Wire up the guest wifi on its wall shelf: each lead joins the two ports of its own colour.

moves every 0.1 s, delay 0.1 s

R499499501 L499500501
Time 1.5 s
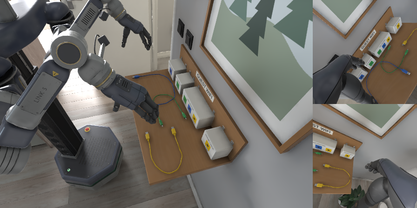C550 R485605332500600500599500485096t515488623i521606624m504606625r487607622l472604602e410600297 L477616436500600500401500515096t515512623i521394624m504394625r487393622l472396602e409603394

Lm500502500
Li498500500m500519499r500511501l500502501
Li496500500m500544485r500542494l502524507
L499499502i495500500m501555462r502563467l506554496
Lm502540457r503550448l507561468
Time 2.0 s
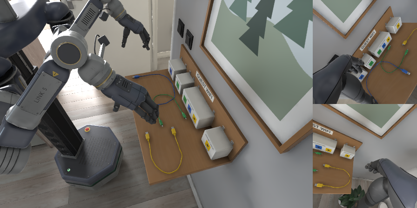C550 R485605332500600500599500485096t515488623i521606624m504606625r487607622l472604602e410600297 L477616435500600500401500515086t515512623i518395624m504429617r487424620l473412608e409604394

Li498500500m502517469l505538455
Lm501504488l501511465
Lm500501494l500500486
Lt500499500i500501500m500500496r500499495l500499494
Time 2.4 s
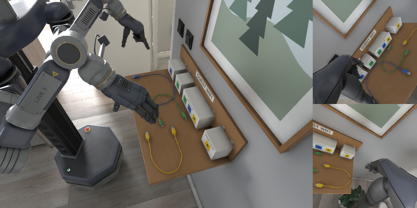C550 R485605332500600500599500485096t515488623i521606624m504606625r487607622l472604602e410600297 L477616436500600500401500515072t515512623i515395624m506456579r490460571l478462564e410603394

L499500501t500491501i500509501
L499501501t500487501i500512501m500500498
Lt500485501i500515501r500500499
Lt500487500i500514500
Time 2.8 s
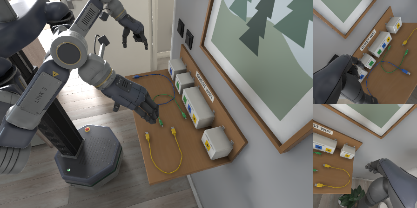C550 R485605332500600500599500485096t515488623i521606624m504606625r487607622l472604602e410600297 L477616436500600500401500515056t515502624i515406625m506456574r490459566l479461560e409604394

Lt500487500i500513500
Lt500486500i500512500
Lt500488500i500512500
Lt500491500i500505500
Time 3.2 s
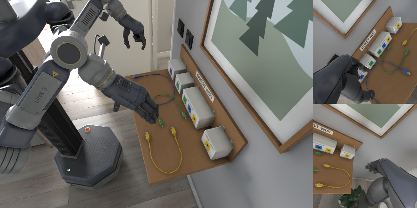C550 R485605332500600500599500485096t515488623i521606624m504606625r487607622l472604602e410600297 L477616436500600500401500515031t515485624i515422625m506457574r490460566l479461560e409604394

L498500502t500498500i500504500
Lt500498500
L498500502t500497499i500504499
Lt501484496i501517496m500500498r500500498l501499498
